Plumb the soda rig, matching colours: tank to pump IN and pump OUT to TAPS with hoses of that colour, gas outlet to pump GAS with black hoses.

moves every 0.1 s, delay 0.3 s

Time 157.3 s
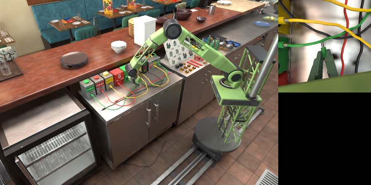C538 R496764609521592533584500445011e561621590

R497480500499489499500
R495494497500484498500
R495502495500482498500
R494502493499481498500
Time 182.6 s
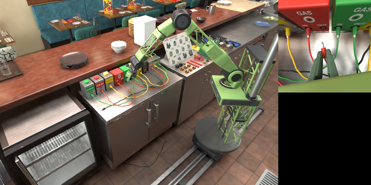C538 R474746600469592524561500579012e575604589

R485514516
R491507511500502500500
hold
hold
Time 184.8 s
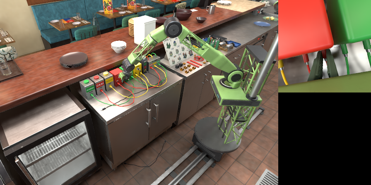C538 R461756612474592530576500565012e562619594

R499500500500500500500
R500500500
hold
hold
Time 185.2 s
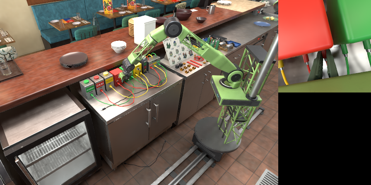C538 R461756612474592529576501565012e562619594

R501500501501500500510
R501500501500500500509
hold
hold
hold
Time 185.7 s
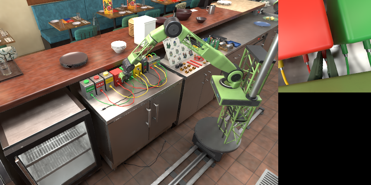C538 R461756612474592529576500565014e562619594

hold
R501493496
R503481490501499500500
R501477481501494500500
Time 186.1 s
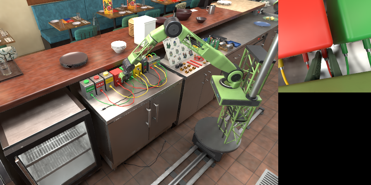C538 R461756612474592529576501565021e563619594

R493486470500486500500
R486496463500482499500
R484500461500480500500
R484501462499480500500
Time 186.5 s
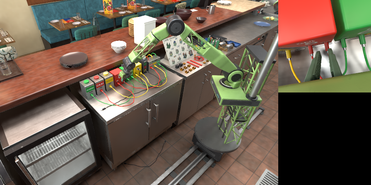C538 R462749606472592528572500570021e565615591

R483502463499480500500
R483503463500480500500
R484503462500480500500
R483502462500480501500
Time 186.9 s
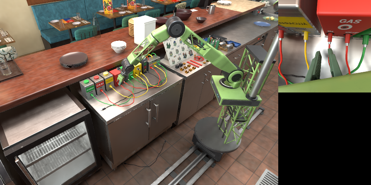C538 R455749590466592519548500588021e565615585

R483502462499480501500
R484502462499480500500
R485502462500479500500
R484502462500479500500
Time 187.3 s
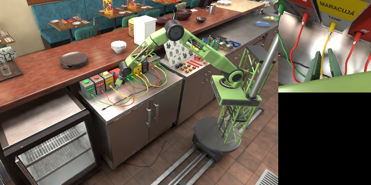C538 R448750574462592508521500598021e563619579

R484502463500480500500
R484502462500480500500
R485502461499480500500
R484502462499480501500
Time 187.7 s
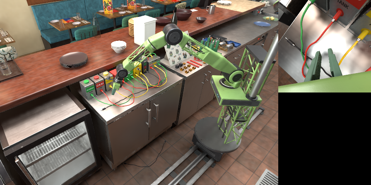C538 R441750558461592496491500600021e560625574

R484503463500480501500
R485503463500480500500
R485502464500480500500
R487501469499483500500
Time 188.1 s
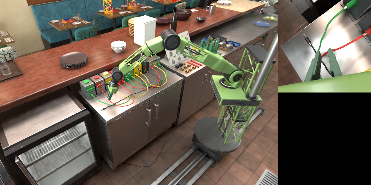C538 R435751541464592485462500593021e556632569

R490501476499487500500
R494500486500492501500
R498501494
hold
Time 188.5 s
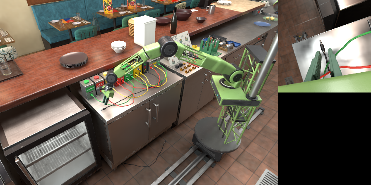C538 R429752527470592476439500579021e551643563

R500500500499500500500
hold
hold
hold
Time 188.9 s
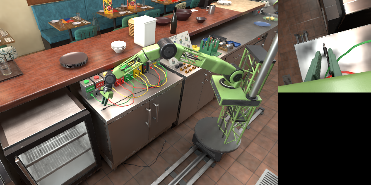C538 R428752525470592475435500576021e550646562

hold
R500511500
R500522500
R499526500
R500520500
R500514500
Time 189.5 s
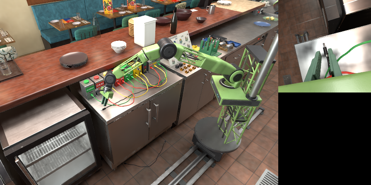C538 R428753524470592474435500576021e549647562

R500509500
R500503500
hold
hold
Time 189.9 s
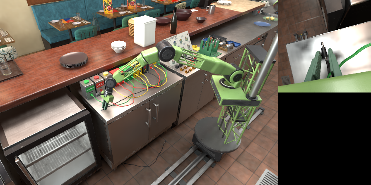C538 R428763525470592474435500576021e547651562

R500501500500500500479
hold
hold
hold
hold
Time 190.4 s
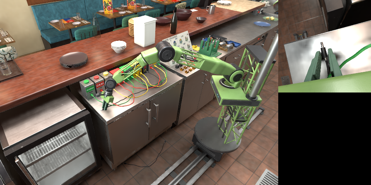C538 R428764525470592474435500576020e547652562

hold
hold
R500486499
R500470499500501499500
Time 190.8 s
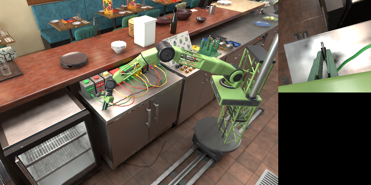C538 R428764525470592474435500576012e547652562

R500455496499504499500
R499451492498506498500
R498446488497508497500
R498443487496510497500
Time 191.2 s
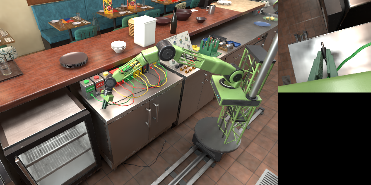C538 R428758524470592474436500576011e548649562

R498444487496511497500
R499443488496511498500
R498444488495510498500
R498443487495510498500
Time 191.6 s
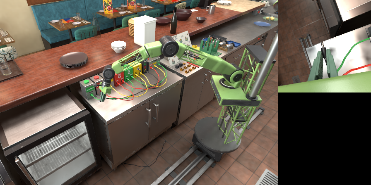C538 R427735520471592474445506583011e553640560

R498444487495511498500
R499444486495511498500
R499443487495510498500
R498443487495510498500
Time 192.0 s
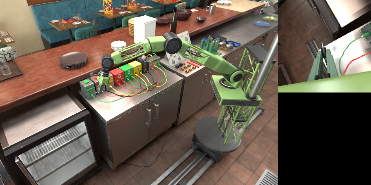C538 R426711515469591473459513590011e557634559

R500444489495512499500
R505446493495514499500
R514452501496516500500
R521464510497518500500
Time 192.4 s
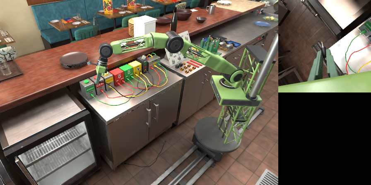C538 R426687509468590471474521594011e558632556

R528479518498519500500
R532493524499518500500
R536506529500518499500
R540513534501518499500
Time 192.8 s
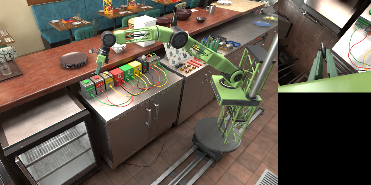C538 R431667509461589474497527596011e567620556

R541518537502518499500
R541521538502518499500
R538523538502517499500
R534526540502516498500
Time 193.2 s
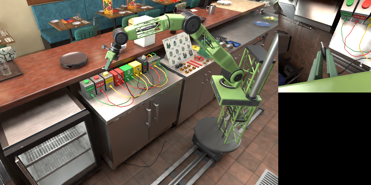C538 R446668521456588484523528593011e585598562

R528530541503515497500
R523534543504513497500
R516537542504511497500
R510539542504510497500
